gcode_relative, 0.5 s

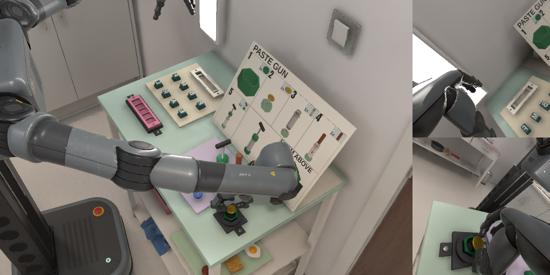R 541 -386 41, -1 0 -100, -94 35 0, 10, tips 17 27 108, 25 63 109, 6 44 66, -13 42 59. L 571 219 268, 0 0 -100, -100 0 0, 96, tips 17 13 122, 29 -106 123, 6 -107 125, -18 -107 121. Base. Camera 287 -934 1038, 21 61 -76, 95 -32 0

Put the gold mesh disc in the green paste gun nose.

T1 G91 G1 X-2.6 Y-2.9 Z-9.1 A4.0 B2.2 C0.0 S7.9
T1 M100 (middle) 0.0 0.0 1.3
T1 M100 (ring) -0.1 -1.0 1.3
